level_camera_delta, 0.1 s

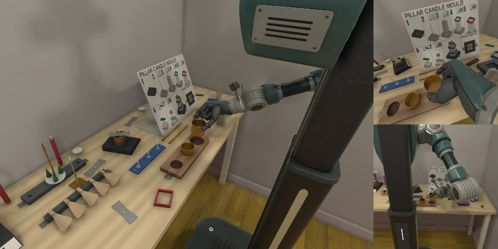R 74 437 679, -63 70 -35, -49 -1 87, 33, tips 15 13 124, 15 77 125, 6 45 63, -10 43 56, -22 42 51. Base. Camera 530, 3 55 84, 100 -5 0

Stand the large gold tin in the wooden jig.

R500515493500498500485t500512499i501488498m500500500r500500500l500500500
